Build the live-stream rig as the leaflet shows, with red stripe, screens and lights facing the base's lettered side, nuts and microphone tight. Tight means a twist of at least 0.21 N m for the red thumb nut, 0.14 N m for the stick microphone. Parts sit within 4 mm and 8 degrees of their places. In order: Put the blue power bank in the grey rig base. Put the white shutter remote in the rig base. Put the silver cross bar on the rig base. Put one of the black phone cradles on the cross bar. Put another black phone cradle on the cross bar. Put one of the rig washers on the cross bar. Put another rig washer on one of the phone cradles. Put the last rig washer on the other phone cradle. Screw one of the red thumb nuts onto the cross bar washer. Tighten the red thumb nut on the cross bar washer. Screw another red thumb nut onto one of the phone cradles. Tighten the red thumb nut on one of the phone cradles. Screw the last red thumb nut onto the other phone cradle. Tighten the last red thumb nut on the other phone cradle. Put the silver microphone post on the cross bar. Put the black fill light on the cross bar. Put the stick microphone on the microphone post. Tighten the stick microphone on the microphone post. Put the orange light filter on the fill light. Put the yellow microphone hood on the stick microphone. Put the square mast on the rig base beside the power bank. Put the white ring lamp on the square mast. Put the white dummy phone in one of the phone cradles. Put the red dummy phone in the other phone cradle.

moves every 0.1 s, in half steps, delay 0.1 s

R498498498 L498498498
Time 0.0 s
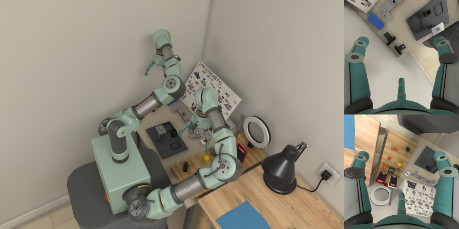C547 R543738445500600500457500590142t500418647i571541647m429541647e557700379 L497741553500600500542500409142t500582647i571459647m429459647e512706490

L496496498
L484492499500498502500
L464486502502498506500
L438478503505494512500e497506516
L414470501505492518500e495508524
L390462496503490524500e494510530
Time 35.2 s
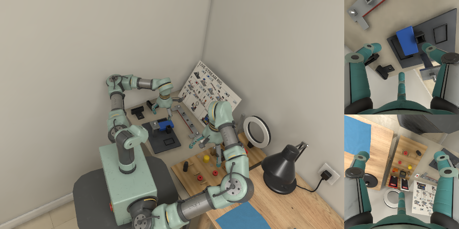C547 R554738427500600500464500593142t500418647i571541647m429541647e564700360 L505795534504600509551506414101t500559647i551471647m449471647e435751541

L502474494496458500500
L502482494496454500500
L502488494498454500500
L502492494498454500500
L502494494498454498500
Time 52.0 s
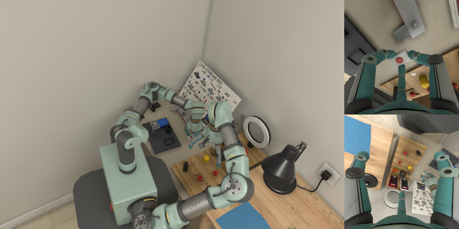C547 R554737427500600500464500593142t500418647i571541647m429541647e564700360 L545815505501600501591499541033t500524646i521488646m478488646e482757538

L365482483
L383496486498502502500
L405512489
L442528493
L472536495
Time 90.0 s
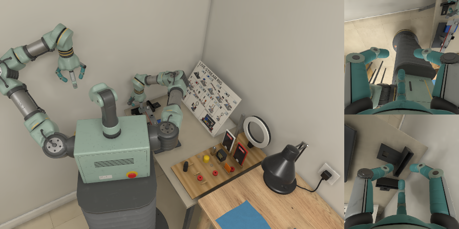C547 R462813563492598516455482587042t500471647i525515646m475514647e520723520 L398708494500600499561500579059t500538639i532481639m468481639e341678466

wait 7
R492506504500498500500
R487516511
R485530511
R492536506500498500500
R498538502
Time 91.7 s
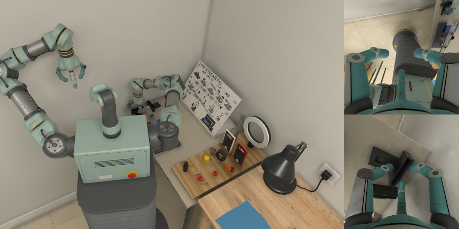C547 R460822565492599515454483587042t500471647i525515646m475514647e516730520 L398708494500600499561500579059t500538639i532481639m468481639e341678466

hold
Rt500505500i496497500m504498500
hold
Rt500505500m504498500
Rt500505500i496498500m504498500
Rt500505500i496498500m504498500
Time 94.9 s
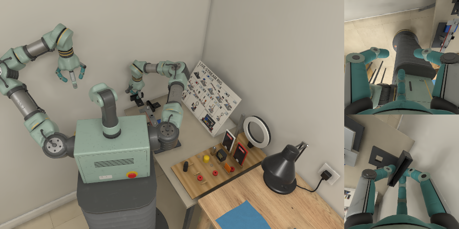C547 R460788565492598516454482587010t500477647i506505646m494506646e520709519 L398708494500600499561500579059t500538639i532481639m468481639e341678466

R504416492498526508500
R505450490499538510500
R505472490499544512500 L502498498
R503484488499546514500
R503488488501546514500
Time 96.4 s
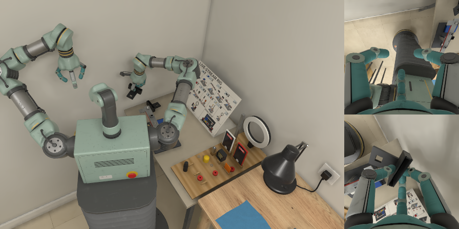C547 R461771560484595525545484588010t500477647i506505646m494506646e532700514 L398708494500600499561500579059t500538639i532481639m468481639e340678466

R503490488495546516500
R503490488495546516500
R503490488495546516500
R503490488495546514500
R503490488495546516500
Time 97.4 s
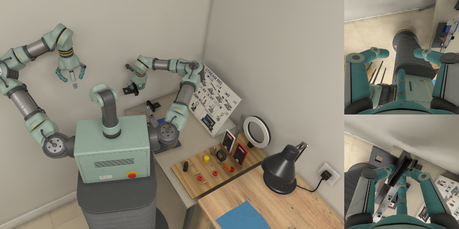C547 R462768556481594530592506540010t500477647i506505646m494506646e538702513 L398708494500600499561500579059t500538639i532481639m468481639e340678466

R503492488491546515500
R503492488491546515500
R503494488491546515500
R503494488491544515500
R503496488491544515500
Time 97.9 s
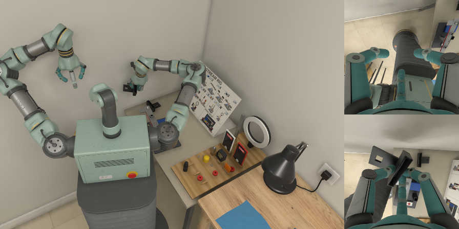C547 R462767554480593530598519506010t500477647i506505646m494506646e540704513 L398708494500600499561500579059t500538639i532481639m468481639e340678466

R503496488491546515500
R501498486489546515500
R501498486489546515500
R501500488489544513500m511490492
R501500488489544513500
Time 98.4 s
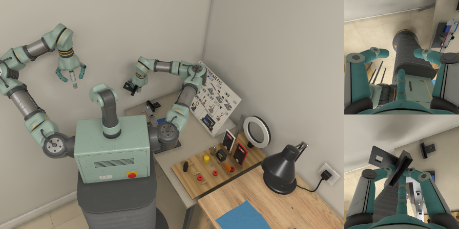C547 R463767552480594529592528472010t500477647i506505646m494506646e541706513 L398708494500600499561500579059t500538639i532481639m468481639e341678466

R503500488487546513500
R503502488487546513500
R503502488487546513500
R501502488487544513500
R501502488487544513500
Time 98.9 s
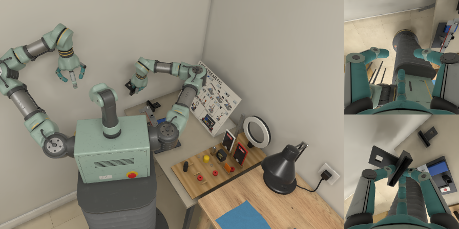C547 R463767550481594527574532441010t500477647i506505646m494505646e542708513 L398708494500600499561500579059t500538639i532481639m468481639e340678466

R501502488487544513500
R503504488487546511500
R503502488487546511500
R503502488487546511500
R501502488485544511500
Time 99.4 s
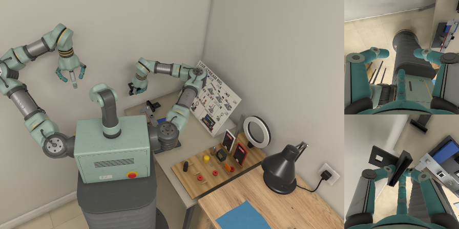C547 R464768548481595524547530417010t500477647i506505646m494505646e542711513 L398708494500600499561500579059t500538639i532481639m468481639e340678466

R501504488484544509500
R501502488484546509500
R501504486486546507500
R503502488486546507500
R501502488486546507500
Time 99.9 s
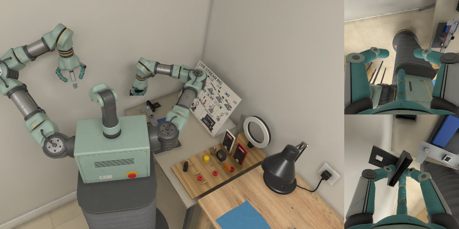C547 R464770546482596519515522404010t500477647i506505646m494505646e542714514 L398708494500600499561500579059t500538639i532481639m468481639e340678466

R501502488484546505500
R501504488484546505500
R501502488484546505500
R501502488484546505500
R501502488484546503500t500515494i489491493m511491492
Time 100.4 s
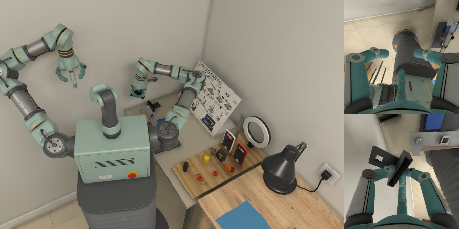C547 R464771543484598514481511403010t500477647i506505646m494505646e541717514 L398708494500600499561500579059t500538639i532481639m468481639e341678466

R503504488484546501500
R501502488484546501500
R501502488484544501500
R501502488484544503500
R503504488484546503500
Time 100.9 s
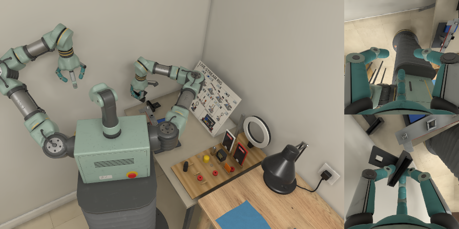C547 R465772541486599507449499414010t500477647i506505646m494505646e540719515 L398708494500600499561500579059t500538639i532481639m468481639e341678466

R503504488482546501500
R503502490482546501500
R501502490484542501500
R502500492490530501500
R502500494494516500500
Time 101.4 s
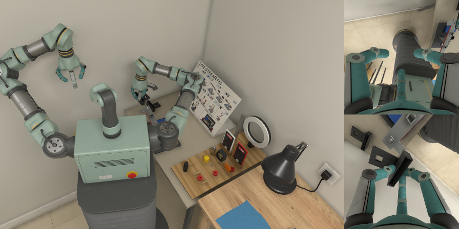C547 R465773539486599500424489436010t500477647i506505646m494505646e539722515 L398708494500600499561500579059t500538639i532481639m468481639e340678466

hold
hold
hold
R502500494496514500500
R502506492490530501500
R501516490486538501500
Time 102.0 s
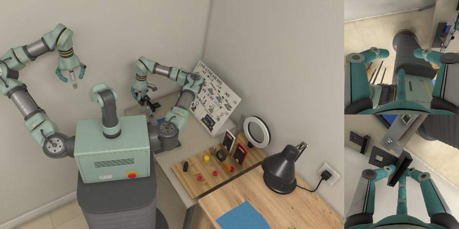C547 R465773539486599498420488441010t500477647i506505646m494505646e539722515 L398708494500600499561500579059t500538639i532481639m468481639e340678466

R501528490486536503500
R502536492490524503500
R502538496496514500500
R502528496
hold
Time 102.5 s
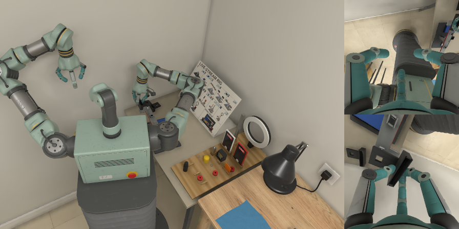C547 R465780537484598493410483461010t500477647i506505646m494505646e540728515 L398708494500600499561500579059t500538639i532481639m468481639e340678466

hold
R500498498
hold
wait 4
R500498496502498496500
R500500494505498490500
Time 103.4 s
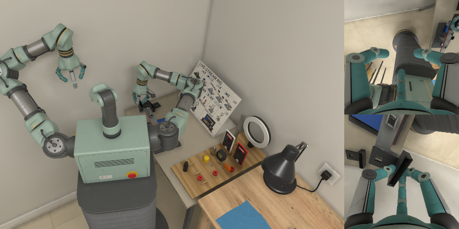C547 R466782537485599493409483461010t500477647i506505646m494505646e540730515 L398708494500600499561500579059t500538639i532481639m468481639e340678466

R499502490507496486500
R499502490507498486500
R500500492503498490500
hold
hold
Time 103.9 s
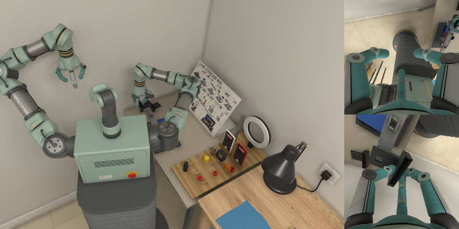C547 R465782536493600497409492459010t500477647i506505646m494505646e537727516 L398708494500600499561500579059t500538639i532481639m468481639e341678466

hold
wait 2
Rt500516493m511492493
hold
hold
R500504496502500498500
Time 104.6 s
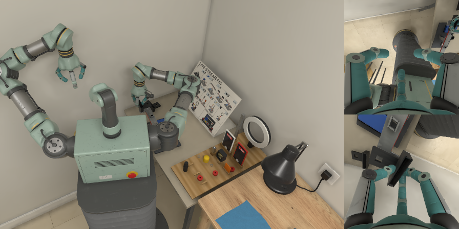C547 R466782536493600497409493459010t500477647i506506646m494506646e536727516 L398708494500600499561500579059t500538639i532481639m468481639e341678466

R500510494
R500512494500502498500
R500510496
R500514496
R500518496
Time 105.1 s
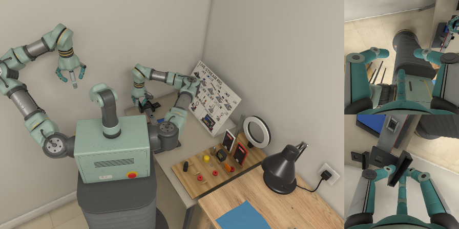C547 R466785536494600497409494460010t500477647i506506646m494506646e536728516 L398708494500600499561500579059t500538639i532481639m468481639e340678466

R502516496
R502508498
hold
hold
hold
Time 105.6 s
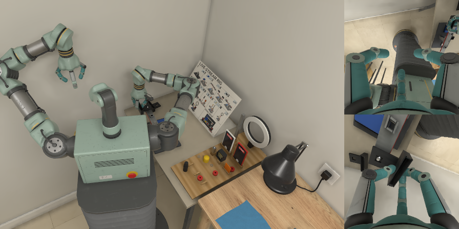C547 R466788535494600497409494460010t500477647i506506646m494506646e536730516 L398708494500600499561500579059t500538639i532481639m468481639e340678466

hold
R502500498
hold
R502502498
R502502498
R502502498
R502504498
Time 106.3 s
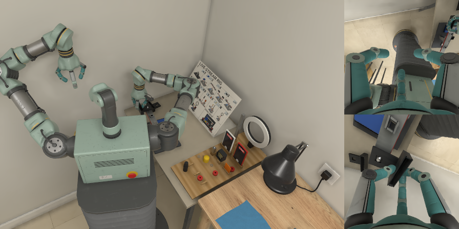C547 R466788536494600497409494460010t500477647i506506646m494506646e536730516 L398708494500600499561500579059t500538639i532481639m468481639e340678466

R500504498
R500506498
R500506498
Ri489492492m510491493
hold
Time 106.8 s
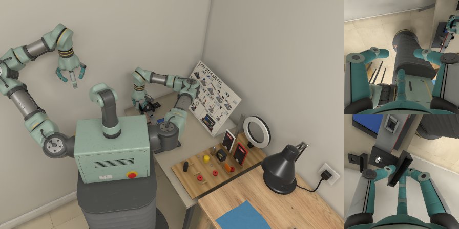C547 R466790536494600497409494460010t500477647i506506646m494506647e536731516 L398708494500600499561500579059t500538639i532481639m468481639e340678466

hold
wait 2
Rt500508497i494496497m505495497
Rt500501500i499500500m501500500
Rt500498500i501501500m499501500
Rt500497500i502501500m498501500
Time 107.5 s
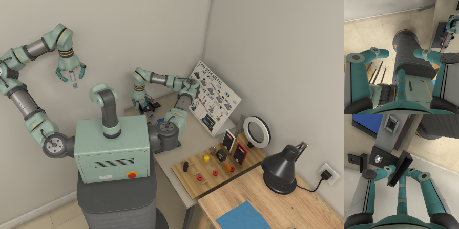C547 R466790536494600497409494460012t500476647i507506647m494506647e536732516 L398708494500600499561500579059t500538639i532481639m468481639e340678466

Rt500497499i503501499m497501499
Rt500493500i511505500m489505500
Rt500492499i515507500m484507500
Rt500497499
Rt500502499i508503500
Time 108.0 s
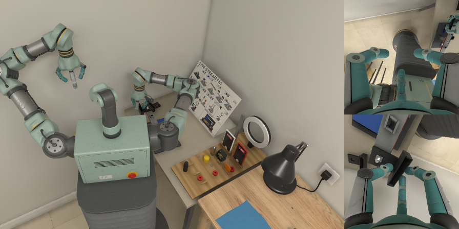C547 R466790536494600497409494460031t500468647i516511646m484511647e536732516 L398708494500600499561500579059t500538639i532481639m468481639e340678466

Rt500505500
Rm498500500
hold
hold
R502474498
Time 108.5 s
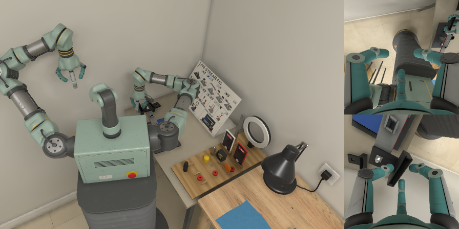C547 R466790536494600497409494460040t500472646i524514646m476514647e536732516 L398708494500600499561500579059t500538639i532481639m468481639e340678466

R502446502t500499500i501501500m499501500
R509418518500498500500
R516410537502496500500
R528420567502492498500
R537440590502492498500
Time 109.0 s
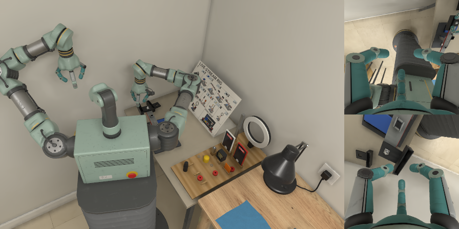C547 R467778540495600497409494459042t500471646i525515646m475515647e536725516 L398708494500600499561500579059t500538639i532481639m468481639e341678466

R544468608502490498500
R546494614502490498500
R542530606504490496500
R537562590504490496500
R530594567504490496500
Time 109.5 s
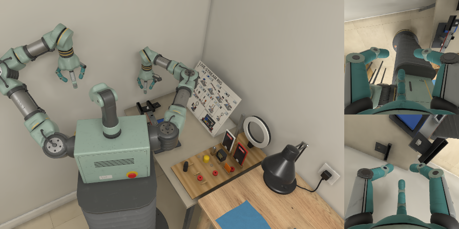C547 R476775562497600498412496452042t500471646i525515646m475515647e533717517 L398708494500600499561500579059t500538639i532481639m468481639e341678466

R523612549504490496500
R516620535504490496500
R513620527504492498500
R509610520504494498500
R507596512
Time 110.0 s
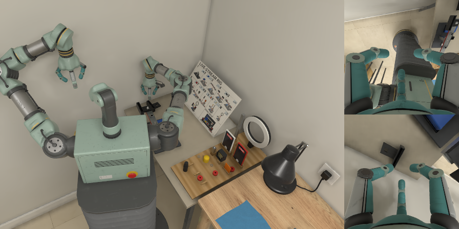C547 R480799572499600499416499446042t500471646i525515646m475515647e526730519 L398708494500600499561500579059t500538639i532481639m468481639e340678466

R504574506
R502554500502498500500
R502530498
hold
hold
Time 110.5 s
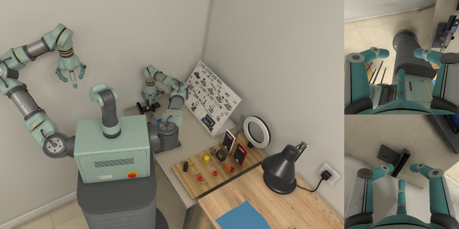C547 R481813574500600500417500445042t500471646i525515646m475515647e523739518 L398708494500600499561500579059t500538639i532481639m468481639e340678466

hold
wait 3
R498510498
R494524500
R494536498
R496536498
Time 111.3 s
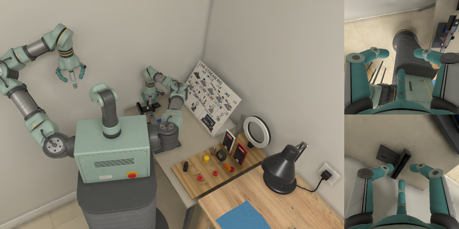C547 R480816574500600500417500445042t500471646i525515646m475515647e522741518 L398708494500600499561500579059t500538639i532481639m468481639e340678466

R500534496
R502528498
R502516496
hold
R500500496
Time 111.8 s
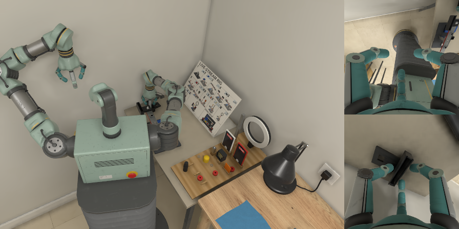C547 R480822574500600500417500445042t500471646i525515646m475515647e519745518 L398708494500600499561500579059t500538639i532481639m468481639e340678466

hold
Rt500504500i497498500m504498500
Rt500505500m505497500
Rt500505500i496498500
Rt500505500i496498500m505497500
Rt500505500i496498500m505497500
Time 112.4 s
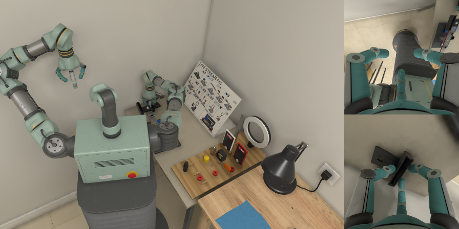C547 R480823574500600500417500445032t500476646i521513646m479512647e519745518 L398708494500600499561500579059t500538639i532481639m468481639e340678466

Rt500505500i496498500m505497500
Rt500502500i496497500m505497499
Rt500499500i496497500m500499499
Ri496497500
Ri495497500
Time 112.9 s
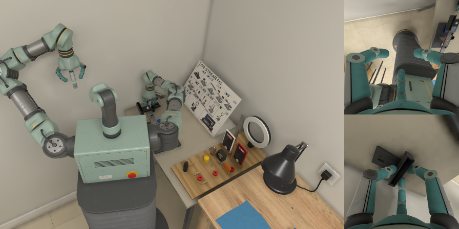C547 R480823574500600500417500445025t500478647i517510647m483510647e519745518 L398708494500600499561500579059t500538639i532481639m468481639e340678466

Ri495496499
Ri495496499
Ri495496499
Rt500503499i498498499m502499500
Rt500508497i493495496m507496497
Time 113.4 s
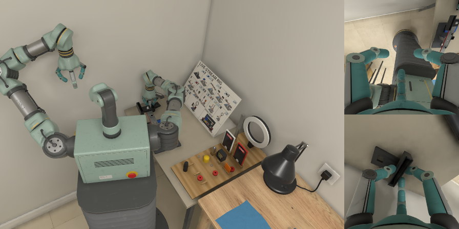C547 R480823574500600500417500445022t500477647i512508647m483510646e519745518 L398708494500600499561500579059t500538639i532481639m468481639e340678466

Rt500512495i489492493m512494494
Rt500513495i487491492m512493494
Ri489490493m507494496
Rt500513495i492490494m504494498
Rt500512495i494489494m503494498
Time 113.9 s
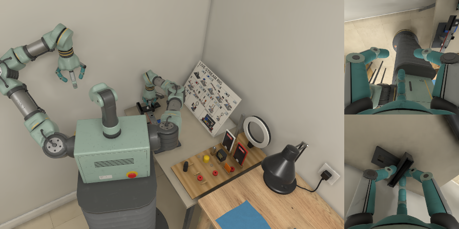C547 R480823574500600500417500445013t500479647i507508645m490508644e519745518 L398708494500600499561500579059t500538639i532481639m468481639e340678466

hold
Ri494488494m503493497
hold
R502484498
R502460498i495488495m502493498
R502430498
R502402496
